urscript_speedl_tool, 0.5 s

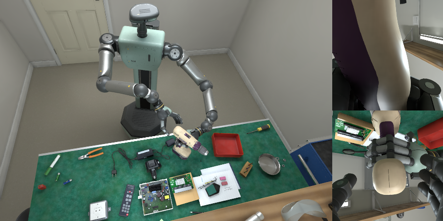R 128 990 548, 59 65 -49, 64 0 77, 91, tips 0 -55 145, 23 53 147, 0 53 147, -23 53 147. L 165 1055 464, -83 4 -56, 54 -21 -81, 0, tips 0 -4 132, 23 -6 140, 0 -11 145, -23 -3 140. Camera 2083, 7 83 56, 100 -9 0

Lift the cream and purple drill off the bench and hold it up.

speedl(in_tool([0.021, 0.000, 0.021, 0.00, 0.00, 0.00]), a=5) # right
rq_move(70) # right
set_thumb([0.000, 0.000, 0.000]) # right
set_index([0.000, 0.000, 0.000]) # right
set_middle([0.000, 0.000, 0.000]) # right
set_ring([0.000, 0.000, 0.000]) # right
speedl(in_tool([0.044, -0.011, 0.004, 0.00, 0.00, 0.00]), a=5) # left
rq_move(255) # left
set_thumb([0.000, 0.000, 0.000]) # left
set_index([0.000, 0.000, 0.000]) # left
set_middle([0.000, 0.000, 0.000]) # left
set_ring([0.000, 0.000, 0.000]) # left
